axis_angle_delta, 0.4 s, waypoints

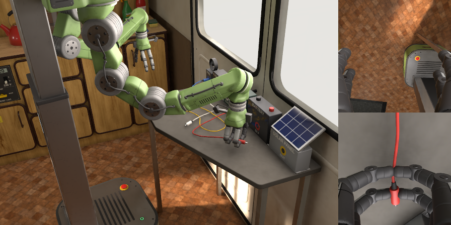R 449 -437 28, -1 0 -100, 83 55 -1, 0, tips 19 -7 129, 18 5 130, -18 11 129, -18 -12 129. L 415 345 74, 0 0 -100, 0 -100 0, 126, tips 18 74 147, 18 -74 147, -18 -74 147, -18 74 147. Base. Camera -199 -1297 802, 35 78 -51, 90 -44 -6

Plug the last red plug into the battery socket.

right position: 2.4 2.4 0.9; rotation: 0.02 0.02 1.00 27.1; gripper: 0.0; thumb: 0.0 1.8 -1.3; index: 0.0 -2.6 -2.2; middle: 0.0 -2.5 -1.8; ring: 0.0 2.7 -1.9
left position: 0.0 0.0 0.0; rotation: -0.81 0.59 -0.02 0.1
base: 0.0 0.0 0.0
